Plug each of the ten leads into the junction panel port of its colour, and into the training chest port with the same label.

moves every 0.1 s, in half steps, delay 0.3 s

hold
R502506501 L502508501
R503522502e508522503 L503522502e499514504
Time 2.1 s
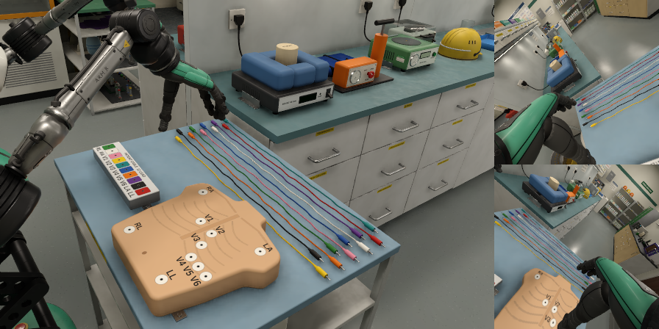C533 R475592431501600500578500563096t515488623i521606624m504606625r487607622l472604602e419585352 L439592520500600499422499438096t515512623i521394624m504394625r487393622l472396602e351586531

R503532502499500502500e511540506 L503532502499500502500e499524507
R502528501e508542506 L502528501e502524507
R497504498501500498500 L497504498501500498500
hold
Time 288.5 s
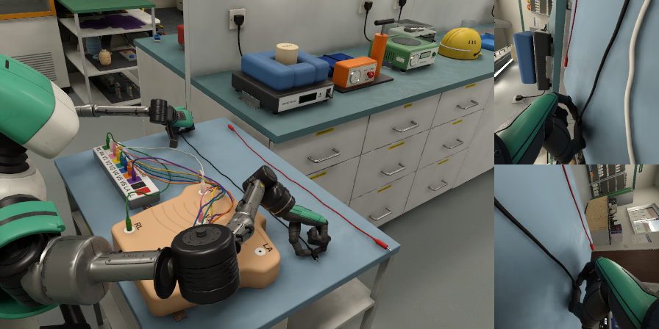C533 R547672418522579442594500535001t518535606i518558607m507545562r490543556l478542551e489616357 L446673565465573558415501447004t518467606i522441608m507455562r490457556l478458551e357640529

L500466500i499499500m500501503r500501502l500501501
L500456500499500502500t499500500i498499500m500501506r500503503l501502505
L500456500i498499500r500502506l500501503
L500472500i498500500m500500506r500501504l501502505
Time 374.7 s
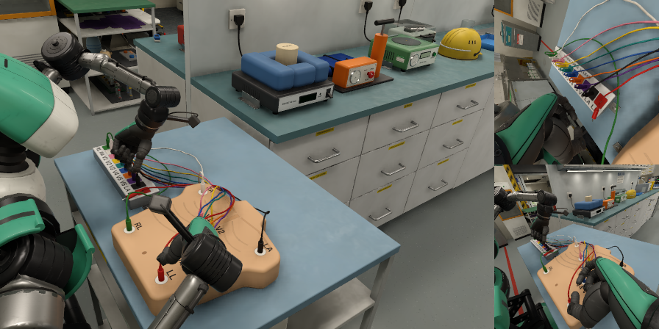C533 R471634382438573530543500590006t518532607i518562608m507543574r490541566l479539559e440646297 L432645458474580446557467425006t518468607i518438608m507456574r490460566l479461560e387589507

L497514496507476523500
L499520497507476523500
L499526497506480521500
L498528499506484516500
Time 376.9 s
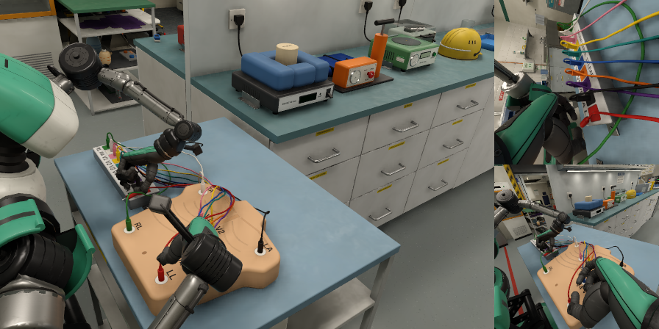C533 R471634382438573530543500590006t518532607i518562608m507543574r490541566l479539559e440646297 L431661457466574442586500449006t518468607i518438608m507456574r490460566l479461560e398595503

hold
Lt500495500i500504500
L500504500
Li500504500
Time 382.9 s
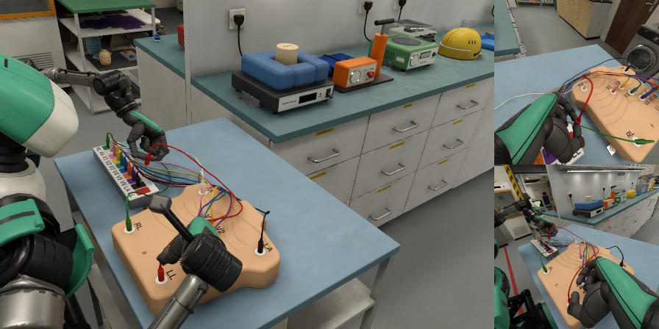C533 R471634382438573530543500590006t518532607i518562608m507543574r490541566l479539559e440646297 L442641464499574432408472471001t517464606i518442608m507455563r490457556l478458551e344615527

L492500498496514485500
hold
hold
L500500500
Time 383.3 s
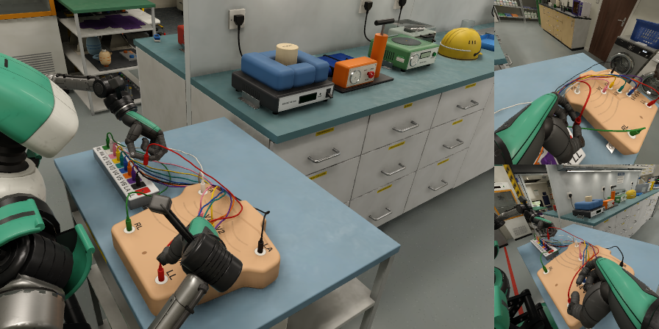C533 R471634382438573530543500590006t518532607i518562608m507543574r490541566l479539559e440646297 L441641464500571430403483483001t517464606i518442608m507455563r490457556l478458551e340619527

hold
L494502499499504497500
L485504495498512490500
L479512492496516485500
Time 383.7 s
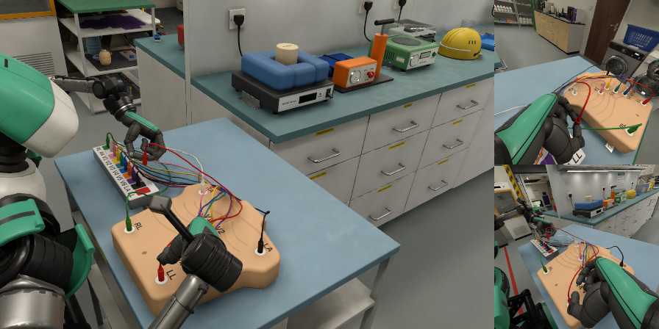C533 R471634382438573530543500590006t518532607i518562608m507543574r490541566l479539559e440646297 L441641464500571429402486486001t517464606i518442608m507455563r490457556l478458551e339620527

L477520493494516484500
L481532493495514487500
L492544498498510490500
L503550504
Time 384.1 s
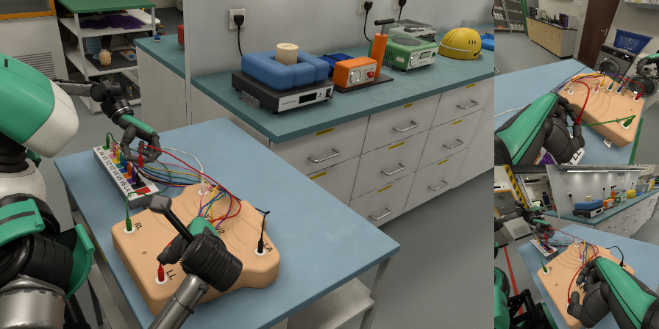C533 R471634382438573530543500590006t518532607i518562608m507543574r490541566l479539559e440646297 L438643462500569428400494495001t517464606i518442608m507455563r490457556l478458551e336622527

L508546506
L507532503
L504514502
hold
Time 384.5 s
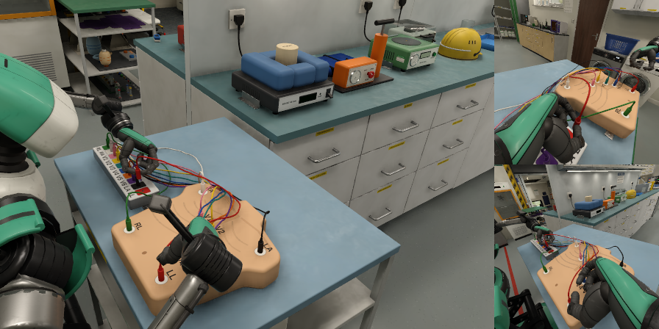C533 R471634382438573530543500590006t518532607i518562608m507543574r490541566l479539559e440646297 L437653463500568427400500501001t517464606i518442608m507455563r490457556l478458551e333627526

hold
hold
L499506502
L498512504
L500514504
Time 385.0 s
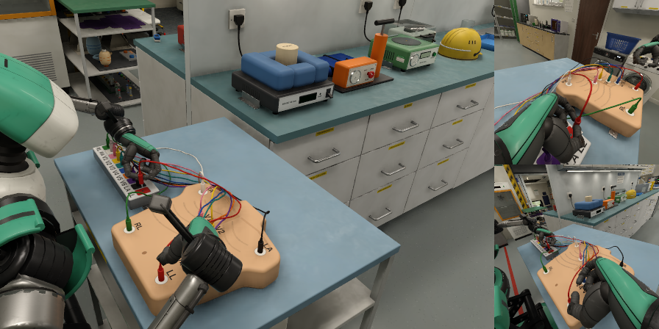C533 R471634382438573530543500590006t518532607i518562608m507543574r490541566l479539559e440646297 L437655463500568427400500500001t517464606i518442608m507455563r490457556l478458551e333627526

L501512503t500496499i502506496
L499506502
Lt501494497i501506497
hold
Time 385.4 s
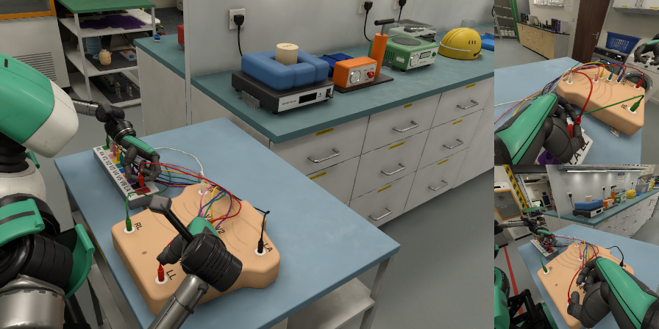C533 R471634382438573530543500590006t518532607i518562608m507543574r490541566l479539559e440646297 L437658463500568427400500500001t517464606i518442608m507455563r490457556l478458551e333628526

hold
hold
Lt500498499i500502500
Lt499502503i499499503m499501511r500503510l501503509
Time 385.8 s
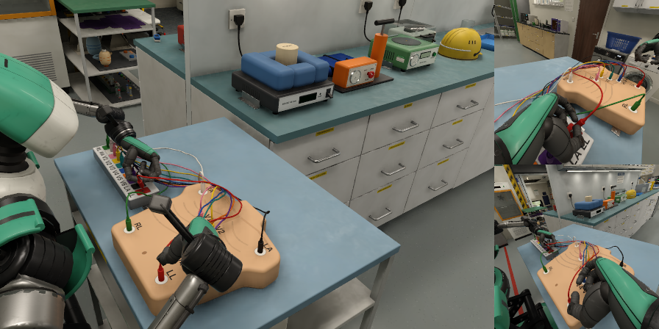C533 R471634382438573530543500590006t518532607i518562608m507543574r490541566l479539559e440646297 L437658464500568427400500500000t518461605i519446606m507455563r490457556l478458551e332628526

Lt499499503i500502503
Lt499498502i500503501
Lt500496500i501505499m500500503
Lt501495499i501505498
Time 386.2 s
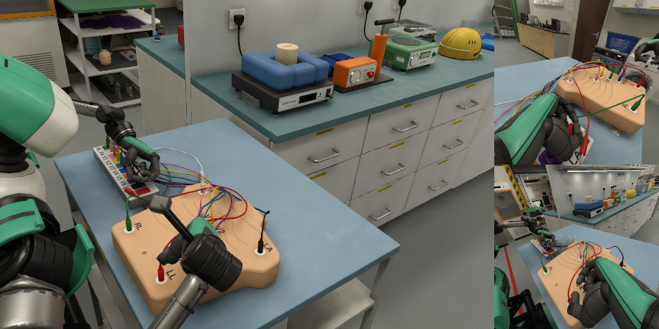C533 R471634382438573530543500590006t518532607i518562608m507543574r490541566l479539559e440646297 L437658464500568427400500500000t518460606i519446607m506457569r490459561l479461556e332628526

L501490498504500502500t500504499i499495499r500500501
L499466497509496504500t500509499i498490499e506478501
L497450496514492507500
L495458496520490510500i499495500
L496474498523490511500
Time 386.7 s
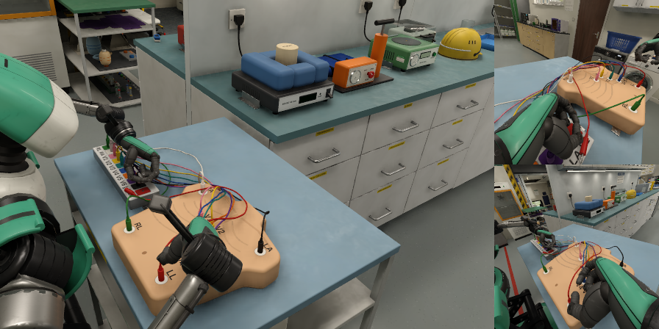C533 R471634382438573530543500590006t518532607i518562608m507543574r490541566l479539559e440646297 L437657464499569428400499500000t517459607i519447608m506457574r490460566l479461560e333628526

L496482498523488511500
L495486497525488512500
L495488496525488512500
L495492496527486513500
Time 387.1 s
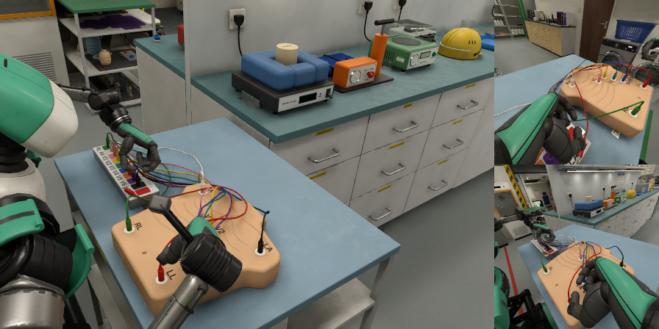C533 R471634382438573530543500590006t518532607i518562608m507543574r490541566l479539559e440646297 L437649464499578438400493493005t517468606i518438608m506457574r490460566l479461560e335622526

L495494496527486513500
L495494496529486514500e540452495
L494494495529486514500
L494496495529486514500
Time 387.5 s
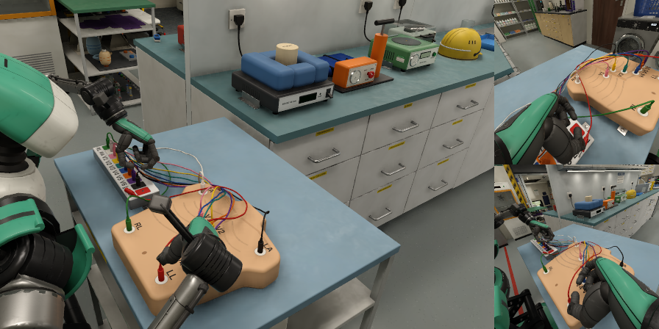C533 R471634382438573530543500590006t518532607i518562608m507543574r490541566l479539559e440646297 L435648464496590456403485479005t517468606i518438608m506457574r490460566l479461560e344614527

L495496496530486512500
L495496496530486512500
L495498496529486514500
L494500495529486514500
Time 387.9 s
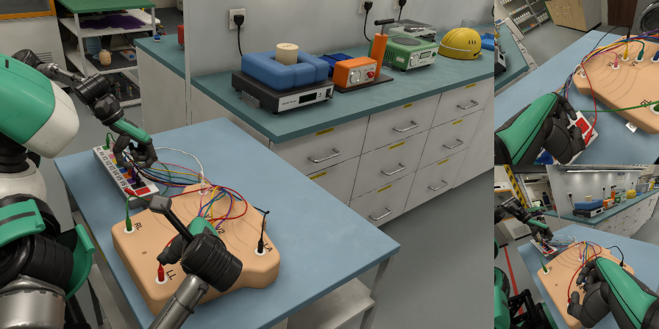C533 R471634382438573530543500590006t518532607i518562608m507543574r490541566l479539559e440646297 L434647464490596475408481466005t517468606i518438608m506457574r490460566l479461560e354603524

L494500495529486514500
L495502493529486514500e552450461
L495504493529484514500e550450456
L495502496529484514500
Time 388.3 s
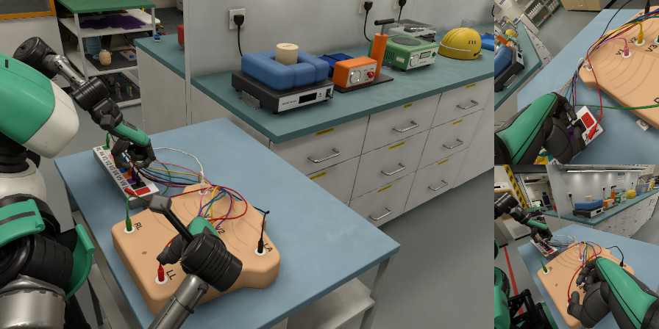C533 R471634382438573530543500590006t518532607i518562608m507543574r490541566l479539559e440646297 L433646464483598493413482454005t517468606i518438608m506457574r490460566l479461560e362595520

L494504495529486514500
L494506495527486513500
L495506496527486513500
L495506496527486513500
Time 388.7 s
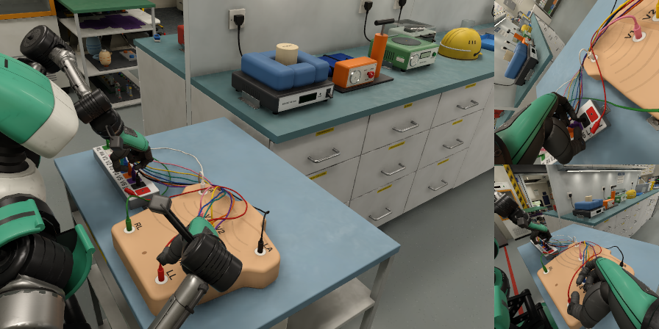C533 R471634382438573530543500590006t518532607i518562608m507543574r490541566l479539559e440646297 L431647463471595514422485439005t517468606i518438608m506457574r490460566l479461560e376584509

L495508496525488512500
L495510496525488512500
L495514497523488511500
L496518498522490510500
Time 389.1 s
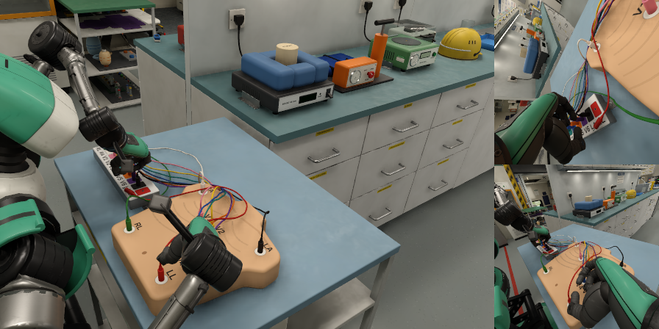C533 R471634382438573530543500590006t518532607i518562608m507543574r490541566l479539559e440646297 L430648463461588527429490430005t517468606i518438608m506457574r490460566l479461560e384580501

L498526499518490509500
L498526499513492506500
L498516499
L500504500502500501500
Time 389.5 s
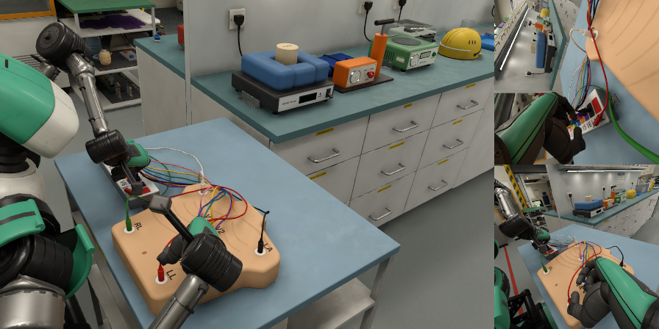C533 R471634382438573530543500590006t518532607i518562608m507543574r490541566l479539559e440646297 L428651463450577539437498422005t517468606i518438608m506457574r490460566l479461560e395579490

Le498494495
hold
hold
L503520499t500499500i500501500
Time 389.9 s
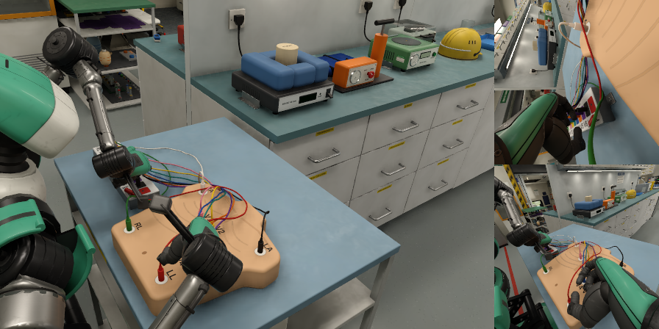C533 R471634382438573530543500590006t518532607i518562608m507543574r490541566l479539559e440646297 L428654463447574541439500421005t517468606i518438608m506457574r490460566l479461560e398580488

L503538499500502500500t501495498i501505498m500500498r500500498l500500498
L502538501t500498499i500502499m500500499r500500499l500500499
L499530502t501494497i501505497m500500498r500500498l500499498
L497524501t500502501i500498501m500500501r500500501l500500501
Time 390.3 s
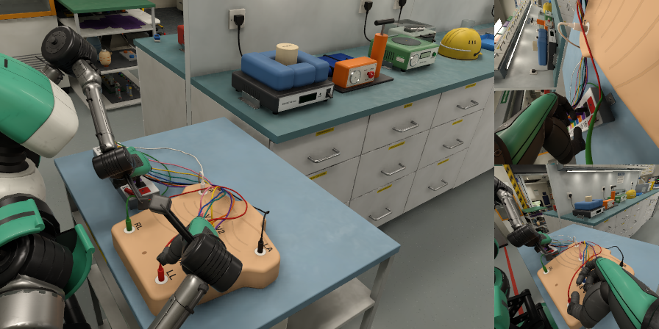C533 R471634382438573530543500590006t518532607i518562608m507543574r490541566l479539559e440646297 L428657463447574541439500421004t517467606i518439607m506457574r490460566l479461560e399581487

L496520503
L496512503t500503502i499498502
hold
Lt500499501i500501501
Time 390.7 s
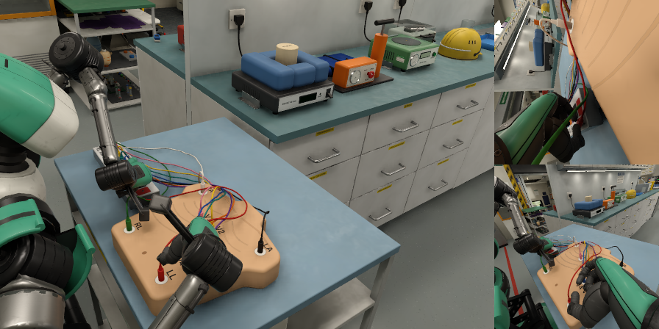C533 R471634382438573530543500590006t518532607i518562608m507543574r490541566l479539559e440646297 L428663463447574542438500421001t518465605i519441607m506457573r490460565l478461559e402583487

Lt500496501i500504501
Lt500501501
Lt501499499i500501499
Lt501494496i501505496m500500498r500499498l501499498
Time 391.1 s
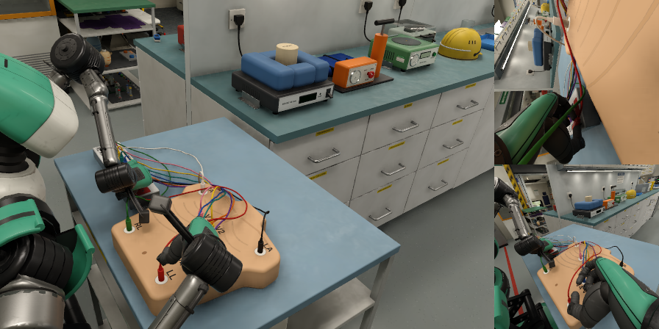C533 R471634382438573530543500590006t518532607i518562608m507543574r490541566l479539559e440646297 L428664463448574542438500421002t517465606i518440607m506457574r490460566l478461560e402583487

Lt502488494i502509495m500500497r500500497
Lt502488494i502511495m500500497r500500497l501500497
Lm500500497r500500497l500500497
Lt502488494i502512494m500500497r500500497
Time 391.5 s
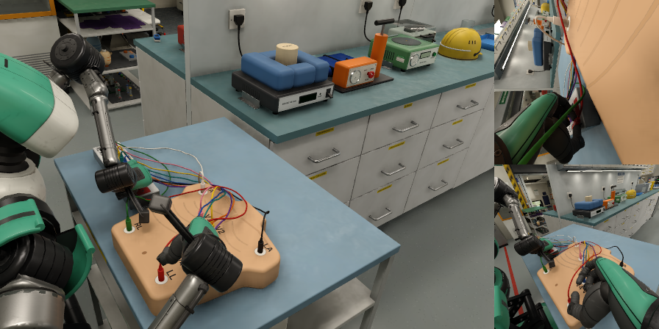C533 R471634382438573530543500590006t518532607i518562608m507543574r490541566l479539559e440646297 L428664463448574542438500421000t517464605i518441607m506457572r490459564l479460558e402583487

Lm500500497r500500497l500500498
Lm500500497r500500497l501499498
L498498499
L498480499496502498500m500500497r500499498l500499498
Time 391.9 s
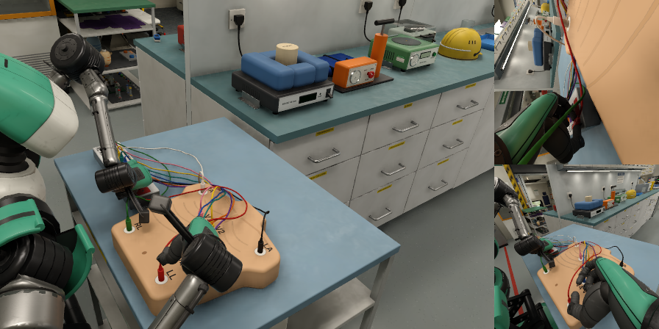C533 R471634382438573530543500590006t518532607i518562608m507543574r490541566l479539559e440646297 L428664463448574542438500421000t517464606i518441607m506457568r490460560l479460555e402583487

L500458500495502497500t502489494i502510495r500499498l500500498
L499448502491504496500t501493496i501506497m500499498l500500498
L500452500487508494500t501495497i501505498m500499498r499499498l500499498
L502464501484510492500
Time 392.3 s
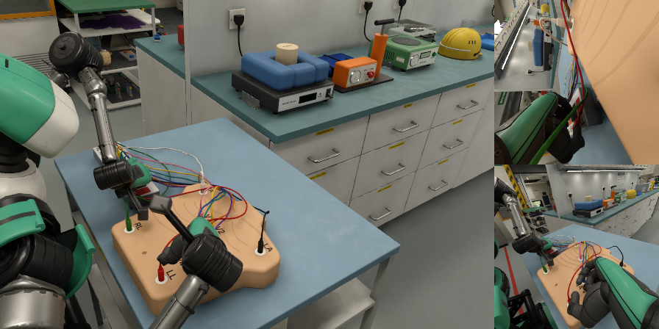C533 R471634382438573530543500590006t518532607i518562608m507543574r490541566l479539559e440646297 L428661463448575541438500422000t517464606i518442607m506457565r491459558l479459553e401583488

L504476502479510492500m500499499r499498499e458494535
L504482500478510491500
L503482499477510489500
L502486501477512489500
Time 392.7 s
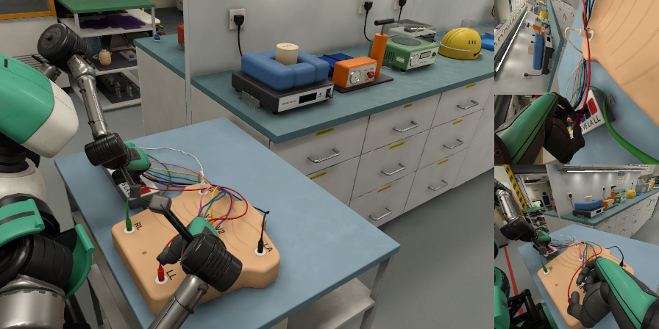C533 R471634382438573530543500590006t518532607i518562608m507543574r490541566l479539559e440646297 L429652463455582535433495426001t518464606i518442608m506456563r490458556l478458551e393580494

L504488502475512488500
L504490502475512488500
L505490503475514488500
L505490503475514488500
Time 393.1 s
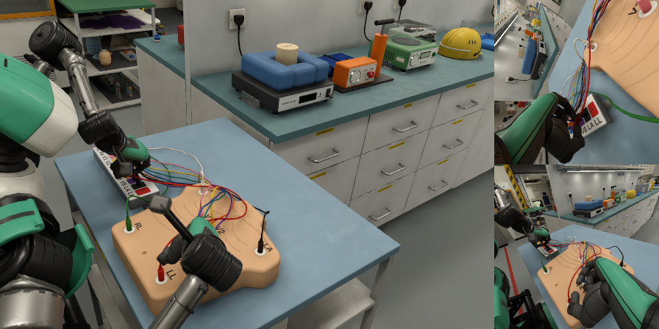C533 R471634382438573530543500590006t518532607i518562608m507543574r490541566l479539559e440646297 L430650463464590523426488433001t518464606i518442608m506455562r490457556l478458551e383581502

L504490502473512487500
L504490502473512487500
L504492502475514488500
L504494502475514488500
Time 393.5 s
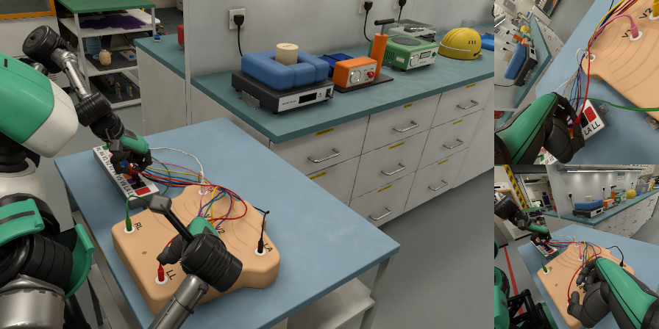C533 R471634382438573530543500590006t518532607i518562608m507543574r490541566l479539559e440646297 L431648462474596508419483444001t518464606i518442608m506455562r490457556l478458551e374586512

L504494502473514487500
L503494504473512487500
L503496504475512488500e448536519
L503496504475514488500
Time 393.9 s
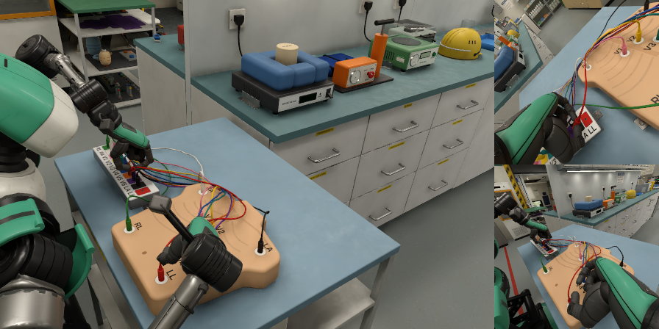C533 R471634382438573530543500590006t518532607i518562608m507543574r490541566l479539559e440646297 L433646462485598488411481457001t518464606i518442608m506455562r490457556l478458551e361597521

L503496504473514487500
L503496504473512487500
L503498504474512490500
L503500504474514490500
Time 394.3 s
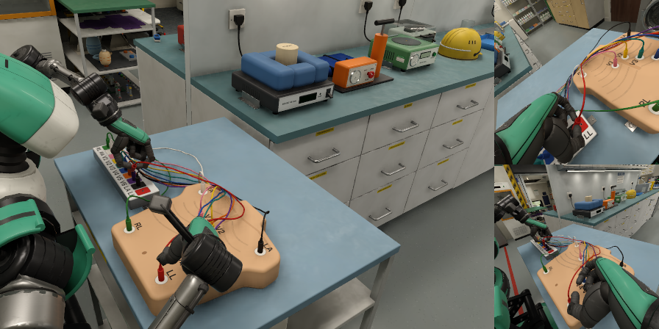C533 R471634382438573530543500590006t518532607i518562608m507543574r490541566l479539559e440646297 L434645462492596473407483468001t518464606i518442608m506455562r490457556l478458551e353603524

L503500504475514488500
L502500505475512488500
L503500504475512488500
L503502504477512489500
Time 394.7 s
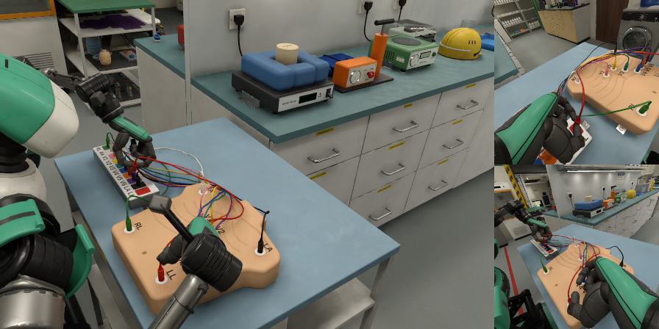C533 R471634382438573530543500590006t518532607i518562608m507543574r490541566l479539559e440646297 L435645462496589455403486481001t518464606i518442608m506455562r490457556l478458551e344613527

L503504504477512489500
L503508504478510490500
L503512504480510490500
L503526504482508491500
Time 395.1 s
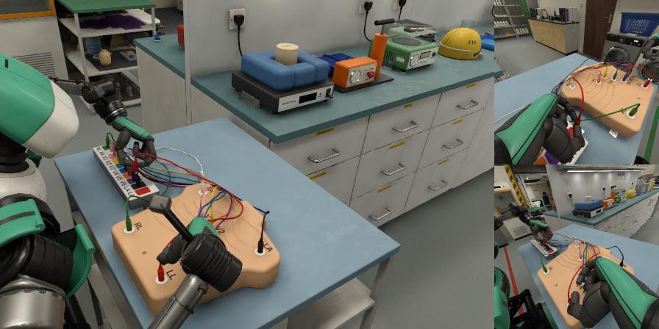C533 R471634382438573530543500590006t518532607i518562608m507543574r490541566l479539559e440646297 L435645462499580440401492492001t518464606i518442608m506455562r490457556l478458551e337620527

L504538502484506492500
L505544503491504496500
L506540505
L505524503
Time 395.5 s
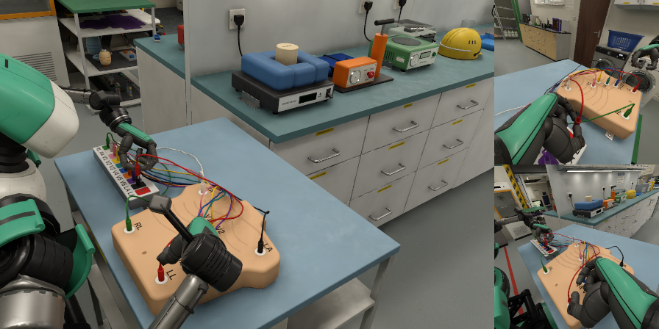C533 R471634382438573530543500590006t518532607i518562608m507543574r490541566l479539559e440646297 L436650462500569428400500500001t518464606i518442608m506455562r490457556l478458551e332626526

L502508501500500500500
hold
L498498499
hold
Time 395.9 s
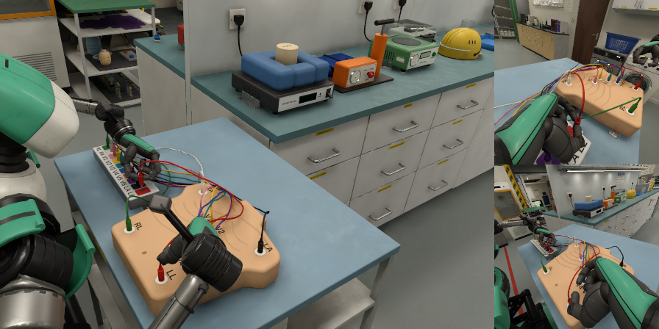C533 R471634382438573530543500590006t518532607i518562608m507543574r490541566l479539559e440646297 L437656463500568427400500501001t518464606i518442608m506455562r490457556l478458551e333627526

hold
L500502504499500497500
L499508506496500494500
L499512506
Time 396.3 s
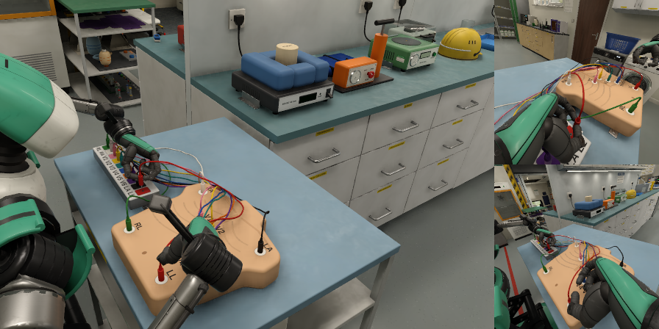C533 R471634382438573530543500590006t518532607i518562608m507543574r490541566l479539559e440646297 L437656463500568427400500501001t518464606i518442608m506455562r490457556l478458551e333627526

L498512504499500497500t500495498i501505497
L501512503
L499514502
L499510502
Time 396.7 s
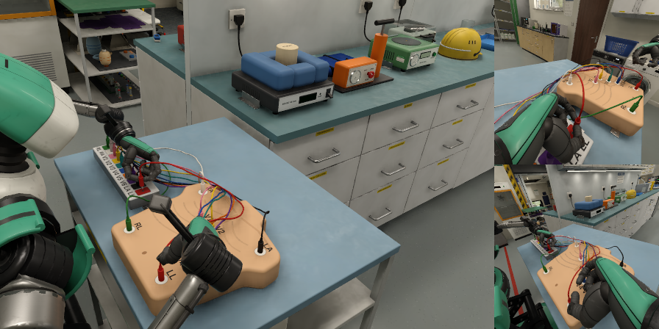C533 R471634382438573530543500590006t518532607i518562608m507543574r490541566l479539559e440646297 L437658464502567426400503501001t518464606i518442608m506455562r490457556l478458551e331628526

Lt501493497i501506497
Lt501492496i501507497
Lt501490495i501508496
Lt501489494i502510495
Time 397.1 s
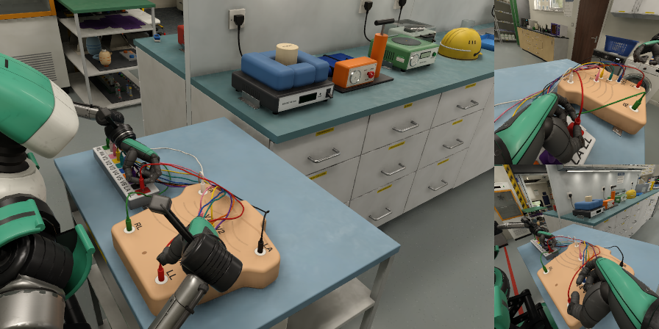C533 R471634382438573530543500590006t518532607i518562608m507543574r490541566l479539559e440646297 L437659464502567426400504501001t518465606i519442607m506455562r490457556l478458551e331629526

Lt501488494i502511494
Lt501487493i502512493
Lt502484491i503514492
Lt502481489i503516490
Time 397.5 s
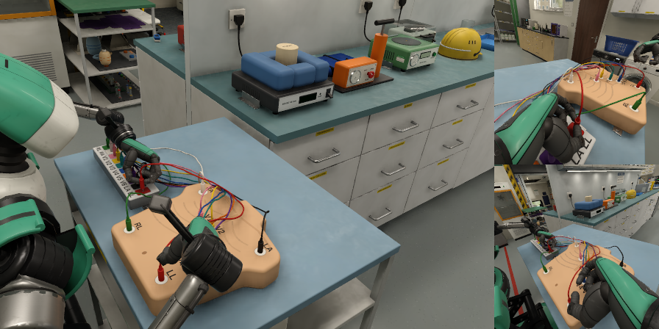C533 R471634382438573530543500590006t518532607i518562608m507543574r490541566l479539559e440646297 L437660464502567426400504501001t518464606i518442607m506455562r490457556l478458551e331629526

L500502500t502481488i504517489
hold
hold
hold
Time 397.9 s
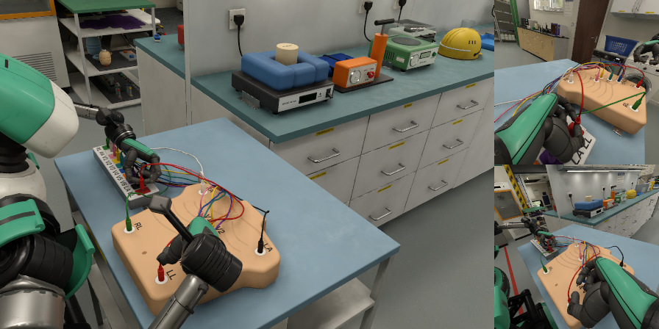C533 R471634382438573530543500590006t518532607i518562608m507543574r490541566l479539559e440646297 L437660464502567426400504501001t518464606i519442608m506455562r490457556l478458551e331629526

L498504499
hold
hold
L500506500
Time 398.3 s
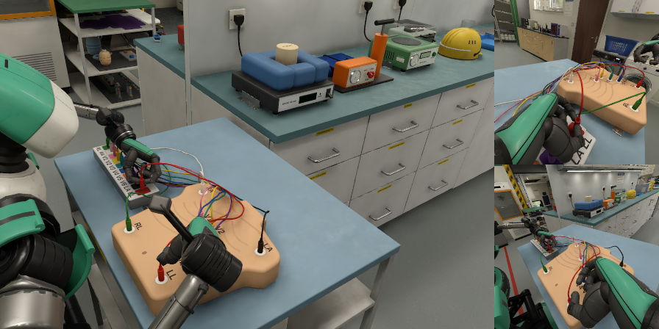C533 R471634382438573530543500590006t518532607i518562608m507543574r490541566l479539559e440646297 L437660464502567426400504501001t518464606i518442608m506455562r490457556l478458551e331629526

hold
L498508499
L499508497
L501506498
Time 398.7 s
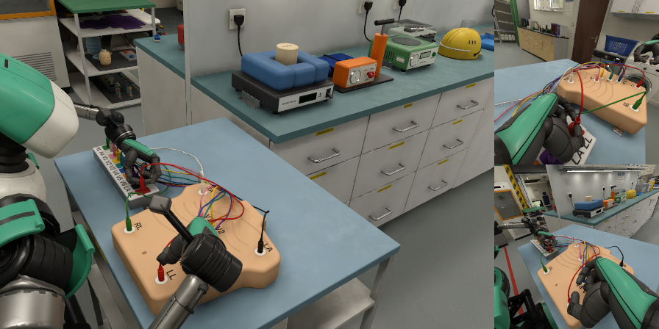C533 R471634382438573530543500590006t518532607i518562608m507543574r490541566l479539559e440646297 L437660464502567426400504501001t518464606i518442608m506455562r490457556l478458551e331629526

L498506499
L498506499
hold
hold
